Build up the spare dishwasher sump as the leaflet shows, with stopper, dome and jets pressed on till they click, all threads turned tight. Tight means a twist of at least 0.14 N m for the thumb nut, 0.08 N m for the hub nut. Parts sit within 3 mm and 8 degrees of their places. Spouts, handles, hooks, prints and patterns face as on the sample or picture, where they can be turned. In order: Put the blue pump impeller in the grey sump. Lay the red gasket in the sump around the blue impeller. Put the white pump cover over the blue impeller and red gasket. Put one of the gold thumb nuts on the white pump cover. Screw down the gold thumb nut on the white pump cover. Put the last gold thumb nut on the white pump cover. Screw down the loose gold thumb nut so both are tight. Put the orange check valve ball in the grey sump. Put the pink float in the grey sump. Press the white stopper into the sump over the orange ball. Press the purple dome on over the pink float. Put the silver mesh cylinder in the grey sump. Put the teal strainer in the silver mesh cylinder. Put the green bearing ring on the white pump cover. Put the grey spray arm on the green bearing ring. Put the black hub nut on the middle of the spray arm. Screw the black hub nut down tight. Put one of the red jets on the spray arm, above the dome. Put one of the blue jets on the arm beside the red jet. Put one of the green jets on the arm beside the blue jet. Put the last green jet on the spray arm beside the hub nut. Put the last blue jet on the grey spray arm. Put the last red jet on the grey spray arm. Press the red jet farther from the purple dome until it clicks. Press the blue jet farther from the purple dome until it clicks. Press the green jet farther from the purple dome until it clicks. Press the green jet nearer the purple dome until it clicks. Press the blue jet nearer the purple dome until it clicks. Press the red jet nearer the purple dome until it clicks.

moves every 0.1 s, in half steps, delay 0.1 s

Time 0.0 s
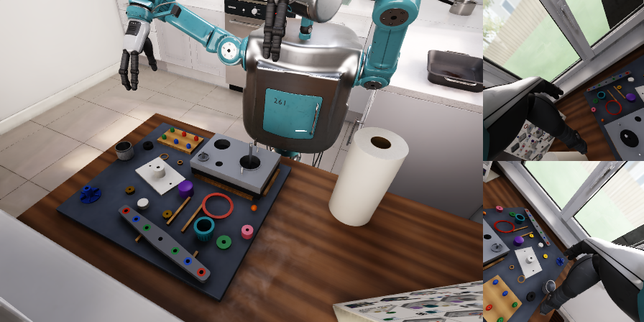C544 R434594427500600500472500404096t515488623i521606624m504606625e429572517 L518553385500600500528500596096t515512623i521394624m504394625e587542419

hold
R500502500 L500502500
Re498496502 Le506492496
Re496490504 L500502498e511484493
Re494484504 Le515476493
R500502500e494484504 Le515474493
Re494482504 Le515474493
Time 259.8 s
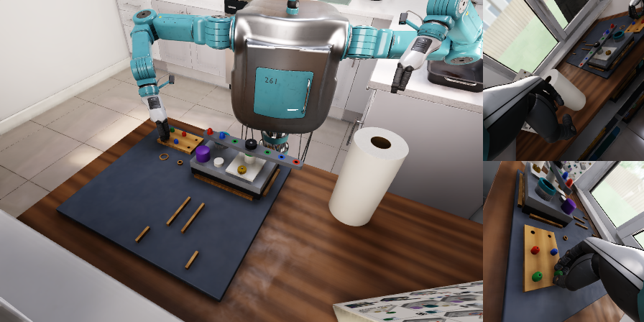C544 R436654438500600500536500407008t515533625i525556626m507558626e413594529 L606595415500600501562499579013t517473606i518434608m507457574e675583466

Rt501508497i499496498m500498498
hold
R500492500t501508498i499494499m500496499
R500472500i499494499
R504446498t501506499
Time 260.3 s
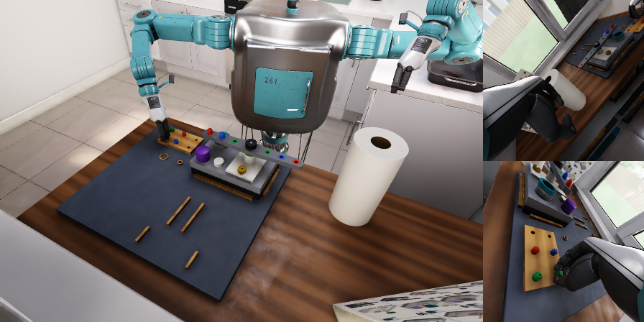C544 R436652438500600500536500407007t515534624i525555626m507558626e413594530 L606595415500600501562499579013t517473606i518434608m507457574e675583466

R511422493500502500500t501506499i499496499m499497499
R529414484
R548418474500502500500t501507498e482494455
R565430465500504500500e480488431
R579446457500506500500i499497498e477480412
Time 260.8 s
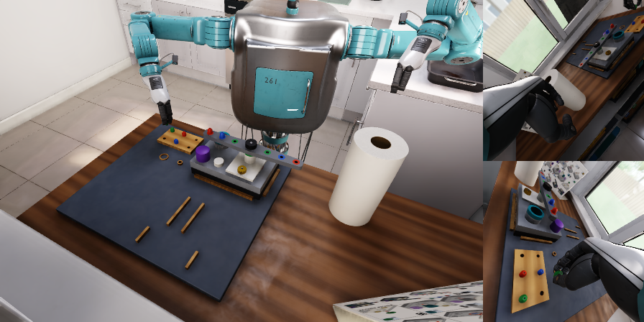C544 R446631433500600500534500406006t515535625i525555627m506557626e410592521 L606595415500600500562499579013t517473606i518434608m507457574e675583466

R586458453500506500500m500497498
R588464453500504500500t501507498i498496498m500496498
R588466451500504500500t501508498
R588466451500506498500
R588466453500506498500e522454382
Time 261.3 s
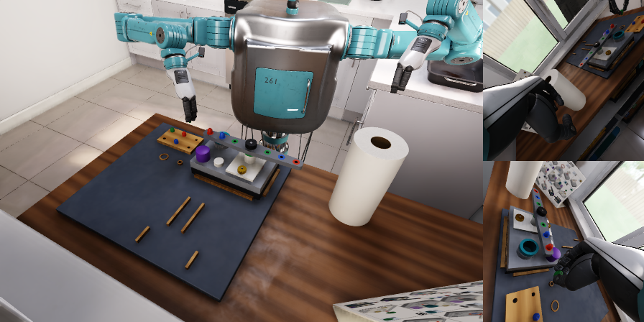C544 R466622421499600501530501405006t515535625i524555626m506557625e407585498 L606595415500600500562499579013t517473606i518434608m507457574e675583466

R588466453500506498500e533448385 Le500496506
R590466452498506500500e543450388
R590468450498506500500e554454393
R583486455500504500500
R571518462500504498500
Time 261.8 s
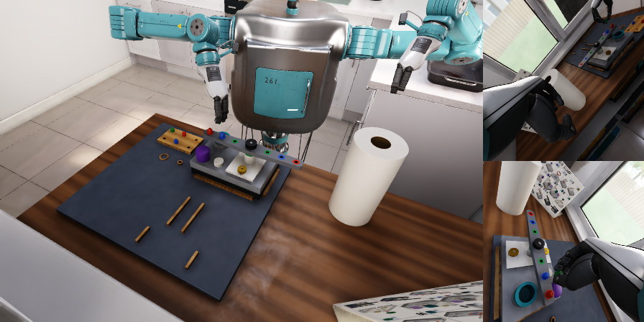C544 R489614408499600500525501403006t515535625i524555626m506557625e416573467 L606595415500600501562499579013t517473606i518434608m507457574e675583466

R548542476
R523546488
R506534496
hold
R500504500
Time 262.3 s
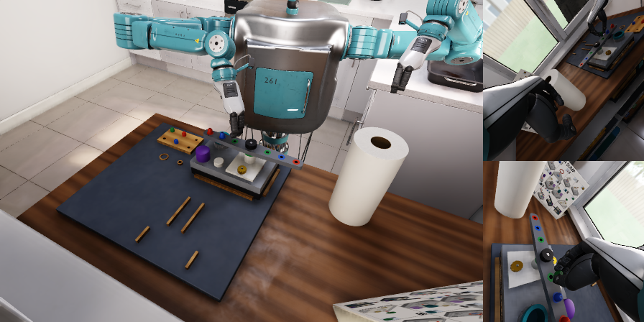C544 R498622403500600500523500403006t515535625i524555626m506557625e423574455 L606595415500600500562499579013t517473606i518434608m507457574e675583466

hold
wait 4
R500502500
R502506500
R502510500
R502510500
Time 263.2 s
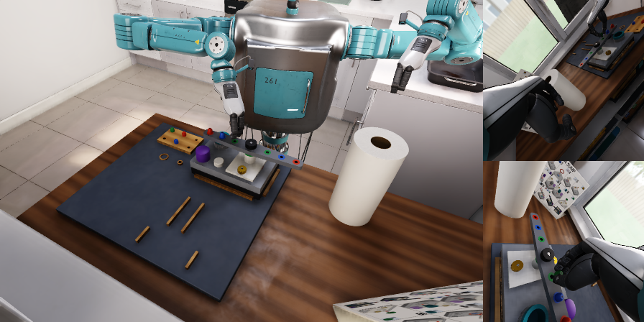C544 R498623403500600500524500403006t515535625i524555626m506557625e424574455 L606595415500600500562499579013t517473606i518434608m507457574e675583466

R500510500
R500510500
R500512500
R500512500
R500510500
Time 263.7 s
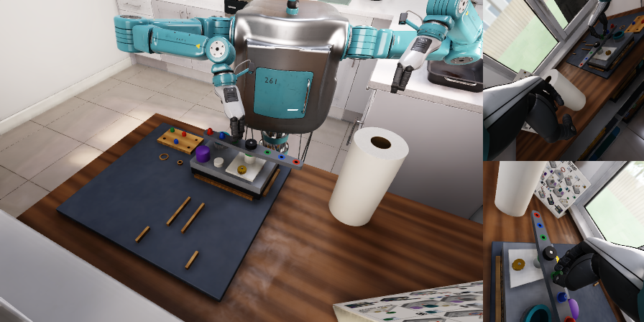C544 R498626403500600500523500403006t515535625i524555626m506557625e424576454 L606595415500600500562499579013t517473606i518434608m507457574e675583466

R500510500
R500508500
Rt500508498
hold
R500498500500500502500
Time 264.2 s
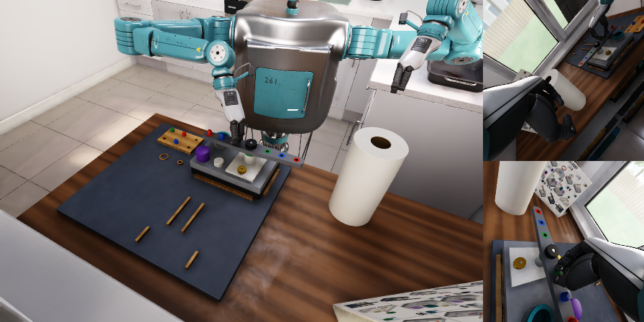C544 R498628403500600500524500403006t515535625i524555626m506557625e423577454 L606595415500600500562499579013t517473606i518434608m507457574e675583466

R500496500
hold
hold
hold
Rt500504499i500498499m500498499
Rt500499500i500499500m500499500
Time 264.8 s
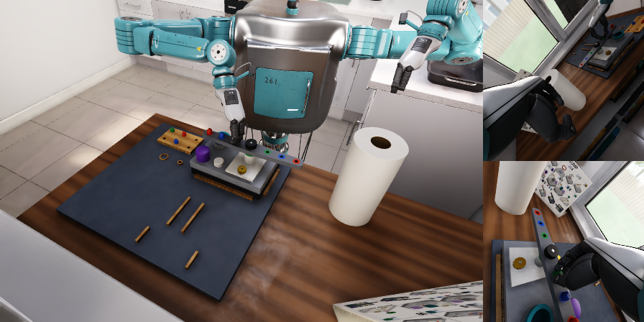C544 R498627403499600500524500403006t515535625i524555626m506557625e424577454 L606595415500600501562499579013t517473606i518434608m507457574e675583466

Ri500501500m500501500
Rt500499500i499502500m500502500
Rt500498500i500503500m500503500
Rt500497500i500503500m500503500
Rt500493500i500510500m500508500
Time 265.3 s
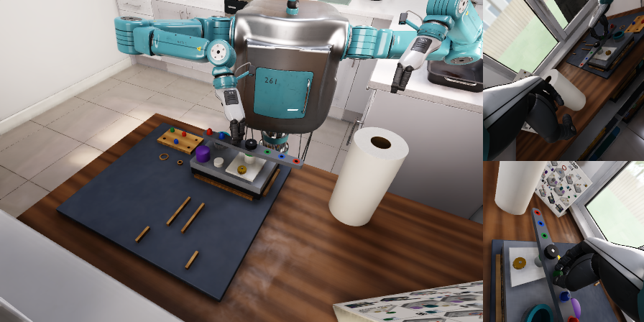C544 R498627403499600500524500403012t514532625i524558626m506560626e424577454 L606595415500600500562499579013t517473606i518434608m507457574e675583466

Rt501495500i500508500m500506500
hold
hold
hold
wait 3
R500482500
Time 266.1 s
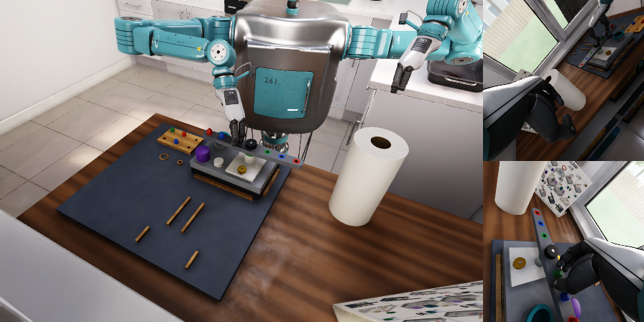C544 R498627403499600500524500403024t515527625i524566626m506567626e424577454 L606595415500600500562499579013t517473606i518434608m507457574e675583466

R496462504
R481448516500496500500e484476529
R462450529500490500500e466484553
R441474545500484498500t500500499i500500499e448506580
R426506556500482500500e442528599
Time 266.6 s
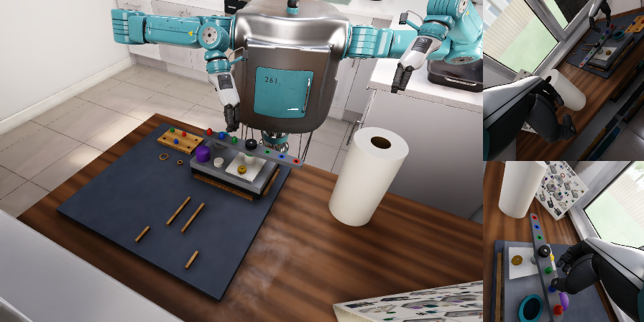C544 R491617409500600500530500405024t515527625i524566626m506567626e417574464 L607595416500600501562499579013t517473606i518434608m507457574e675583466

R421520561500480500500
R419524565500478500500
R419522563500478500500
R419522563502480500500
R419522561502480500500
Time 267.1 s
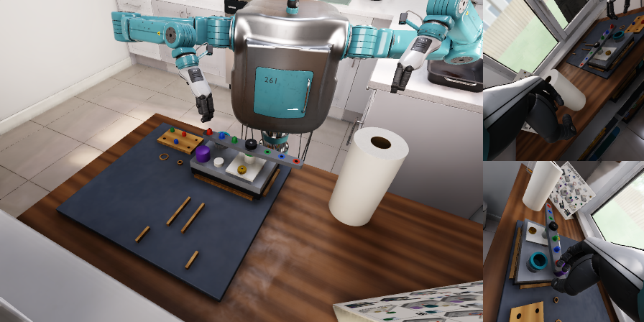C544 R472622424500600499546499411024t515527624i524566625m506567626e408583491 L606595415500600501562500579013t517473606i518434608m507457574e675583466

R419522561500478500500
R419524561500478502500e517534613
R421526561500478502500e524534600
R426538558500480502500e527530586
R432552552502482500500e528524572 Le500498498
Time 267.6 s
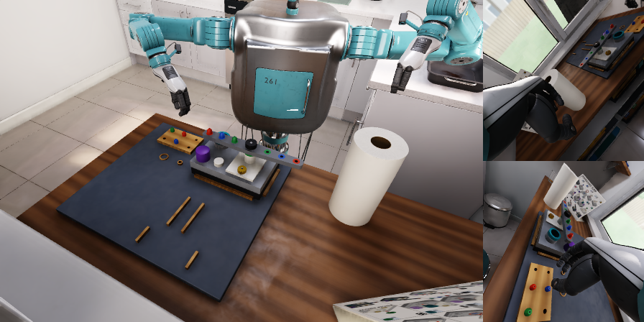C544 R451629441501600499562499421024t515527624i524566625m506567626e410592523 L606595415500600501562499579013t517473606i518434608m507457574e675584466

R447568538502486502500e522516550 Le500496500
R466576525500490502500
R483566513
R492546505
R498522502
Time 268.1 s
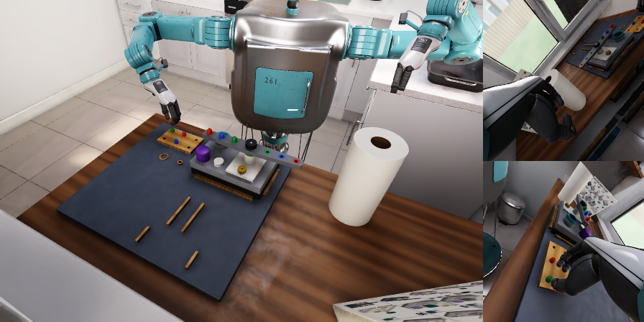C544 R441646448501600499568499427024t515527624i524566625m506567626e416596535 L606595415500600500562500579013t517473606i518434608m507457574e675583466

R500508500
hold
hold
hold
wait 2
R500512500500498500500
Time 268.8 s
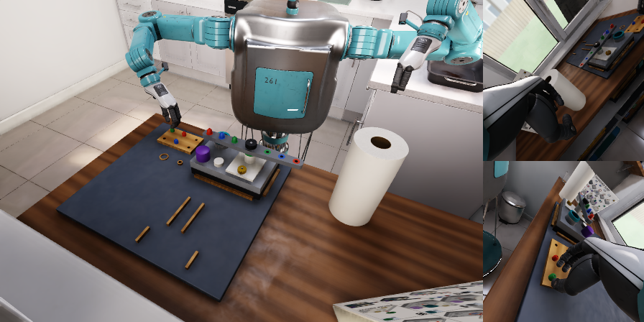C544 R441647448500600499568499427024t515527624i524566625m506567626e416596535 L606595415500600500562499579013t517473606i518434608m507457574e675583466

R500526498
R498532498
R498530500502500500500
R500518500
hold
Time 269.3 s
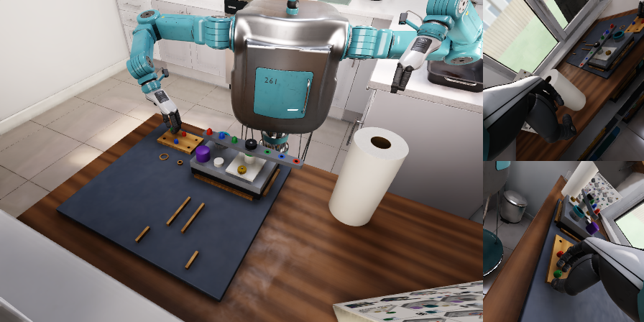C544 R441654448500600500569500428024t515527624i524566625m506567626e415595534 L606595415500600500562499579013t517473606i518434608m507457574e675583466

hold
Rt500501501i500498501m500497500
Rt500503501i500496501m500494500
Rt500504500i500495500
Rt500506500i500493500m500494500
Rt500506500i500493500m500494500
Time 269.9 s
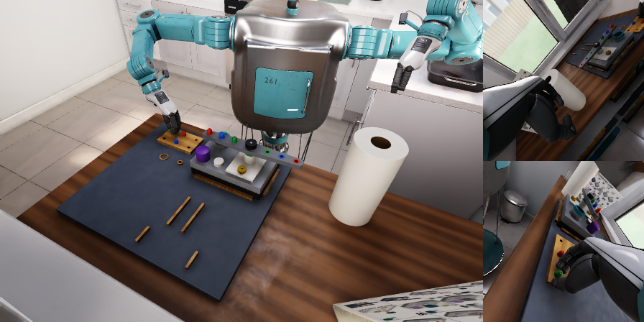C544 R441654448500600500569500428017t515530625i524562626m506561626e415595534 L606595415500600500562499579013t517473606i518434608m507457574e675583466

Ri500494500m500494500
Rt500505499i499492499m500494499
Rt500502499i499495499m500498499
Rt500506498m500498498
Rt500509497i499497498m500497498
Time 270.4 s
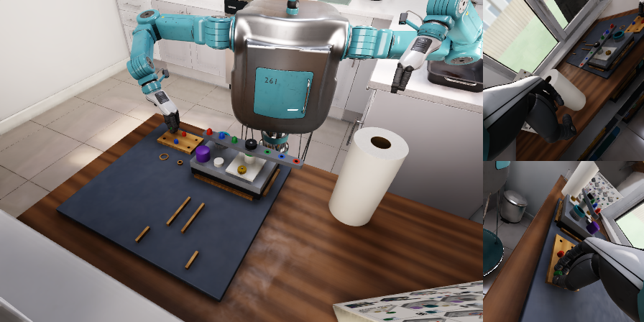C544 R441654448500600500569500428008t515533625i524556626m506556626e415595534 L606595415500600501562499579013t517473606i518434608m507457574e675583466

R498498500t500507499i499498499m500498499
R498480500t500506499e504508504
R500456500i499497499m500497499
R502428500t500505498
R504408498
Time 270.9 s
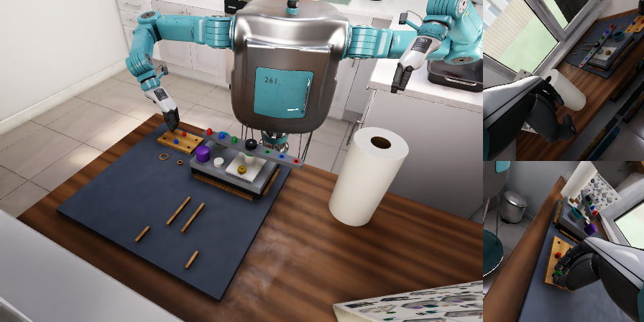C544 R441648448500600500569500428007t515534625i524557626m506557626e415596534 L606595415500600500562499579013t517473606i518434608m507457574e675583466

R515398489
R532402477t501507498i499496498e480496455
R555422463500502500500m500496498e473486436
R574446450500504500500i499496499e471474418
R587470441500504500500
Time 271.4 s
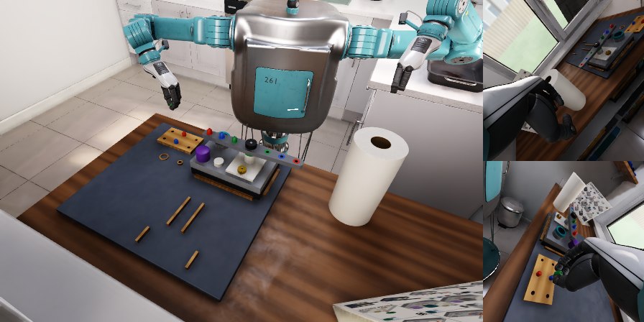C544 R448625444500600500569500427007t515534624i524556625m507556626e412594526 L606595416500600500562499579013t517473606i518434608m507457574e675583466

R591484436500504498500
R593490436500504498500
R593492438498504498500
R593492438498506500500
R593492436
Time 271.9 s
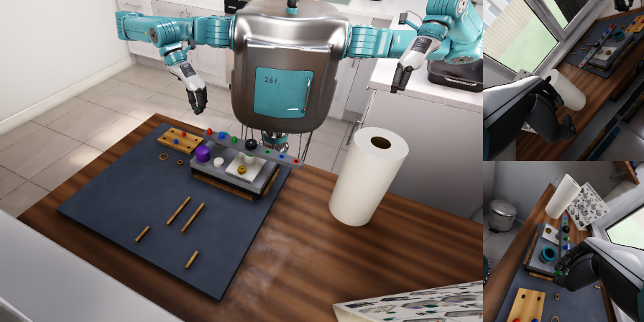C544 R474620426500600500566500425007t516534624i524556626m507556625e408583490 L606595415500600500562499579013t517473606i518434608m507457574e675583466

R593490436500504498500e534466375
R591490436498506498500e547464386
R591490436e557464391
R591492436498504500500
R591492436500504500500
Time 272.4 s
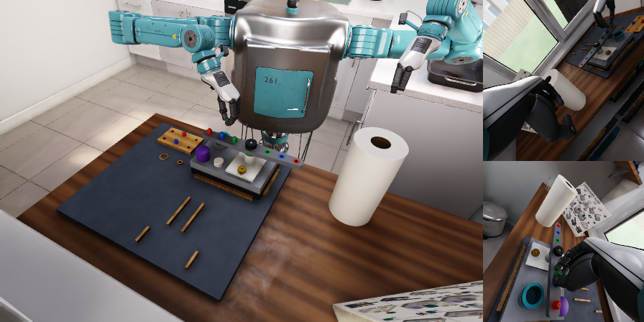C544 R495618410500600500563500422007t516534624i524556626m507556625e417575465 L606595416500600500562499579013t517473606i518434608m507457574e675583466

R591492438500506498500
R585500441
R576512446498504500500e571492438
R549526464e547500462
R521532484
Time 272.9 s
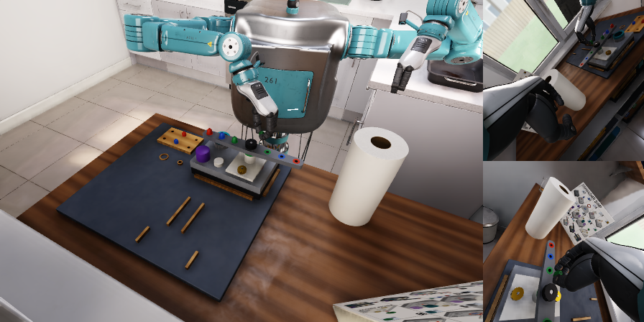C544 R518618395500600501560501420007t516534624i524556626m507556625e436571443 L606595415500600500562499579013t517473606i518434608m507457574e675583466

R502524496
hold
hold
hold
hold
